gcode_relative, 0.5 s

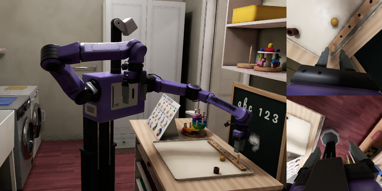R 386 -176 1258, 0 0 -100, 0 -100 0, 94. L 604 469 906, -2 2 -100, 10 99 2, 36. Base. Camera 1172 -946 1505, -68 71 -21, 72 69 3

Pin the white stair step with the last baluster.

T2 G91 G1 X1.0 Y-0.9 Z-2.3 A-0.3 B0.2 C0.2 S35.8
